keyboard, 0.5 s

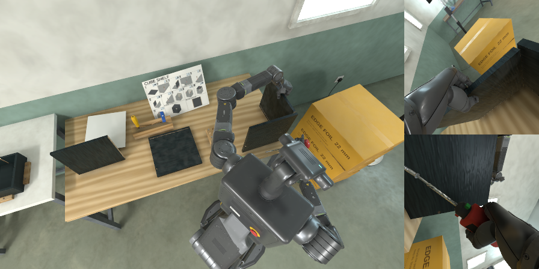R 549 1103 602, 52 37 77, -50 -60 63, 0, tips 17 36 120, 21 51 121, 5 43 119, -11 48 120, -28 84 110. L 469 1008 865, -3 100 2, -98 -3 -20, 8, tips 15 -32 124, 21 -56 125, 1 -54 125, -13 -52 121, -27 -52 108. Base. Camera 2033, -1 86 51, 100 2 0

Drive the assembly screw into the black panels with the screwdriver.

R> d10 f25 s28 k3 e14 j14 thumb 0 -1 1 index 0 0 -1 little 0 -1 0 L> x8 thumb -1 0 0 middle 1 0 0 ring 0 -1 1
